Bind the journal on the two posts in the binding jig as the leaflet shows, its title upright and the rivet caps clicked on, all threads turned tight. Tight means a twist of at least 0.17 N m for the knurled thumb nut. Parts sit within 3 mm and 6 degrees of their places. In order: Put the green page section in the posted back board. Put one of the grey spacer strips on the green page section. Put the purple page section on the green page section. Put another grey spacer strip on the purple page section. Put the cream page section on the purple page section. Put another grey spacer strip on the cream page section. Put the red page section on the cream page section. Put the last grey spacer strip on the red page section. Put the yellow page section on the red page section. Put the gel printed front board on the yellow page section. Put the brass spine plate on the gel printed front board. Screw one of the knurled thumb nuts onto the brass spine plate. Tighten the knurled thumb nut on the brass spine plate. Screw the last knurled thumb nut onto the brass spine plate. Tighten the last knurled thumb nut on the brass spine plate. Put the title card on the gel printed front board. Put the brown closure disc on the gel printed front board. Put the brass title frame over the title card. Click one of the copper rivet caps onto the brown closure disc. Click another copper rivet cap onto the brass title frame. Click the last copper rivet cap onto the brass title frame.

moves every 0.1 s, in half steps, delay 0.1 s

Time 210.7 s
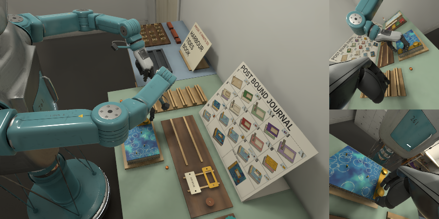C549 R483680398513599504403513482030t515524625i522569626m504569625e467616345 L482664443500600500433500574000t521456580i517454624m506456575e409625502

R504502497497378496500
R504502497497408496500t500506500i500494500m500496501e492486531
R503502499t500500499i500494499m500496500
R503502499499490497500i500499499m500495500
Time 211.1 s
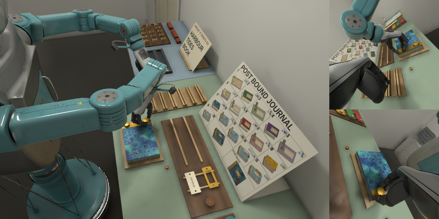C549 R483680398509599511432514428022t515528625i522564626m504565626e465613352 L481664443500600500433500574000t521456580i517454624m506456575e409625502

R502502501498500499500m500494499
R502500501500532500500m500495500
R499500502500580500500t500502500i499498500m500500499
R500500500500612500500t501506499i499495499m500500499e511510459
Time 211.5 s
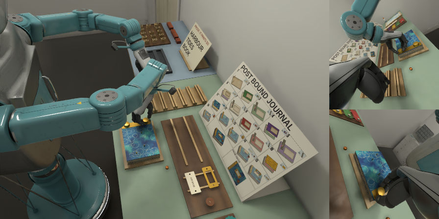C549 R483680398512599508416514448020t515527624i522565625m504561625e465615350 L481664443500600500433500574000t521456580i517454624m506456575e409625502

R501500503500620500500t501510498i499493498m500499498
R501500503500620500500t501510497m500497499
R501500503500620500500t501509498i500494498m500496499e513502413
R502498501500622500500
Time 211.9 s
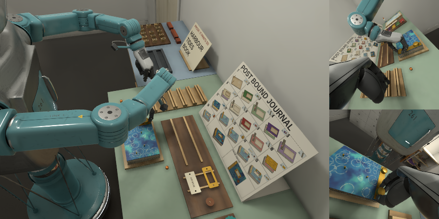C549 R483680398513599495406514531018t515529624i521563625m504561625e468616336 L482664443500600500433500574000t521456580i517454624m506456575e408625502

R504498502500622500500e503488406
R504500502502618501500
R503500499503614499500e497468428
R503498499503606499500e496450447
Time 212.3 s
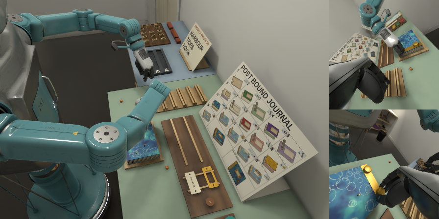C549 R483680398506599487462515591018t515529624i522563625m504561625e468612319 L481664443500600500433500574000t521456580i517454624m506456575e408625502

R503498499502592501500
R503500499500584500500
R503500499500580500500e498444504
R501500498500580500500
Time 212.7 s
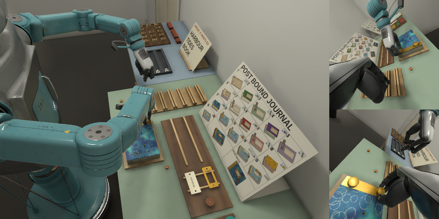C549 R483680398497599486524514596018t515529624i522563625m504561625e468602316 L481664443500600500433500574000t521456580i517454624m506456575e408625502

R501500498500578500500
R501500498500584500500
R501500498500596500500
R501500498500608500500e505508540
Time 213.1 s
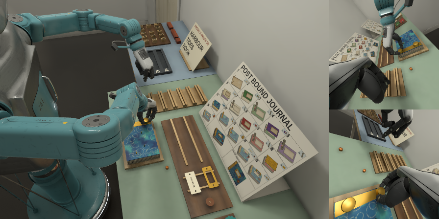C549 R483680398489599490575514565018t515530624i522563625m504561625e468600319 L482664443500600500433500574000t521456580i517454624m506456575e409625502

R501500498500616500500
R501500498500620500500e504514566
R499500497500620500500
R499500497500622500500e498520574
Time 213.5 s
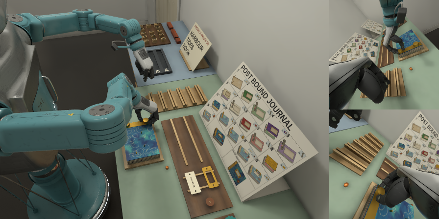C549 R483680398486599504596514476018t515529624i522563625m504561625e469603331 L481664443500600500433500574000t521456580i517454624m506456575e409625502

R499498497498622499500
R498498499498622499500
R496500498500622500500e489530559
R496500498499610502500
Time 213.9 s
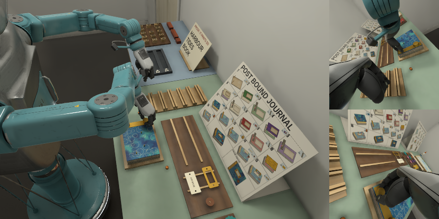C549 R483680397494599513543514411018t514529624i522563625m504561625e467609344 L481664443500600500433500574000t521456580i517454624m506456575e409625502

R497500501499568502500
Rt502507498i499496499m500498499
R500498500t500502500i500499500m500499500
R500498500500500500500t500499500i500501500m500501500 L500500500
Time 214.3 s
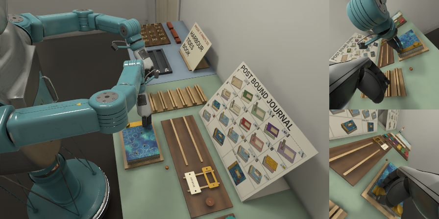C549 R483680398496599514525514404018t514529624i521563625m504561625e466611348 L482664443500600500433500574000t521456580i517454624m506456575e409625502

Rt500498500i500501500m500502500
Rt500498500i500502500m500502500
Rt500498500i500502500m500503500
Rt500496500i500504500m500504500
Rt500497500m500506500
Rt501498500
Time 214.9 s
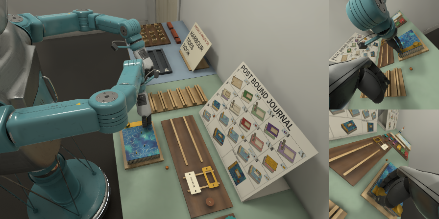C549 R483680398497599514524514404026t514525624i522567625m504566625e466611348 L482664443500600500433500574000t521456580i517454624m506456575e409625502

Ri500502500
hold
hold
R500500500500492500500
